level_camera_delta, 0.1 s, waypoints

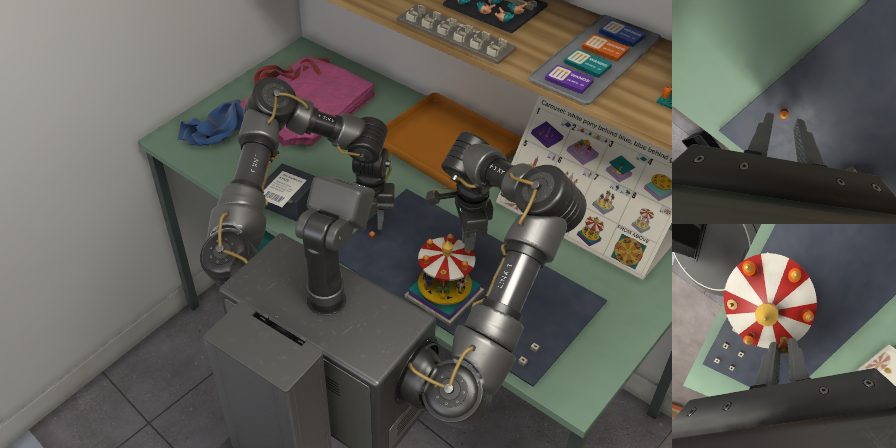R 231 1393 1303, 0 100 0, -12 0 99, 13. L 18 1512 1487, 0 100 0, 100 0 -8, 30. Base. Camera 1566, -3 71 70, 100 5 0

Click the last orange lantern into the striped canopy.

R500503500500500500487 L500504500500499499500 B500500500
